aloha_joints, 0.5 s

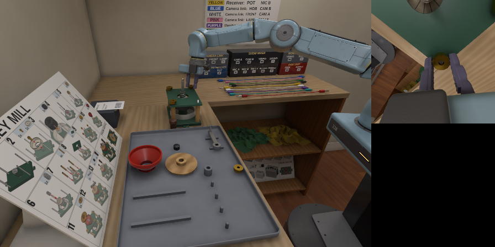R joints 25 70 23 34 -36 90 -110, 753 -199 118, 9 21 -97, 93 -37 1, 26. Torso joints 582. Camera 710 713 451, 8 -86 -50, -100 -9 0
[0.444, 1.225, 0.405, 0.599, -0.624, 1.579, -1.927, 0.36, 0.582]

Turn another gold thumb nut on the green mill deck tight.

[0.331, 1.097, 0.055, 0.840, -0.205, 1.238, -1.229, 0.32, 0.582]
